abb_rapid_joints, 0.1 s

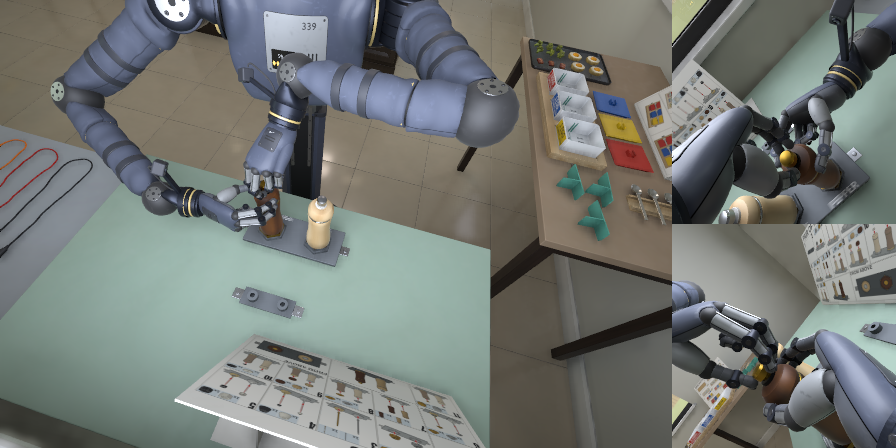R joints 17 55 -52 111 154 -38 -21, 348 -57 150, -50 86 0, 86 50 1, 47, tips 15 14 124, 24 75 126, 7 75 125, -10 43 56, -22 41 51. L joints 94 15 -98 134 51 -83 95, 344 -54 186, -1 -1 -100, -88 48 1, 24, tips 15 -27 125, 24 -66 126, 6 -66 125, -10 -41 66, -21 -39 60. Torso joints 764. Base. Camera 788 42 711, -55 8 -83, 1 100 9
T_ROB_R: MoveAbsJ [17.2,55.3,-52.4,111.0,154.0,-37.9,-21.3], vmax, fine, tool0;
T_ROB_R: g_MoveTo 46.6;
T_ROB_R: Set_thumb [15.5,13.6,124.4];
T_ROB_R: Set_index [23.8,75.0,125.5];
T_ROB_R: Set_middle [6.7,75.4,125.1];
T_ROB_R: Set_ring [-9.8,42.6,55.8];
T_ROB_R: Set_little [-21.9,41.5,50.7];
T_ROB_L: MoveAbsJ [94.2,14.5,-98.2,133.7,51.0,-83.2,95.2], vmax, fine, tool0;
T_ROB_L: g_MoveTo 24.0;
T_ROB_L: Set_thumb [14.9,-27.2,124.7];
T_ROB_L: Set_index [23.6,-65.8,125.6];
T_ROB_L: Set_middle [6.3,-66.5,125.4];
T_ROB_L: Set_ring [-10.1,-40.7,66.3];
T_ROB_L: Set_little [-21.0,-39.1,59.7];
Set_torso [763.5];
Set_base [0.0,0.0,0.0];

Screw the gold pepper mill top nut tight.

T_ROB_R: MoveAbsJ [17.0,55.0,-52.5,110.5,153.9,-38.1,-21.7], vmax, fine, tool0;
T_ROB_R: g_MoveTo 31.6;
T_ROB_R: Set_thumb [17.9,46.6,116.4];
T_ROB_R: Set_index [22.0,58.3,122.2];
T_ROB_R: Set_middle [5.9,58.1,119.2];
T_ROB_R: Set_ring [-9.9,42.4,56.2];
T_ROB_R: Set_little [-21.2,40.7,51.3];
T_ROB_L: MoveAbsJ [94.5,3.6,-98.2,128.6,58.2,-101.6,123.2], vmax, fine, tool0;
T_ROB_L: g_MoveTo 23.8;
T_ROB_L: Set_thumb [15.1,-27.3,124.7];
T_ROB_L: Set_middle [6.3,-66.5,125.3];
T_ROB_L: Set_ring [-10.1,-40.7,66.5];
T_ROB_L: Set_little [-21.4,-39.1,59.0];
Set_torso [766.8];
Set_base [0.2,0.0,0.0];
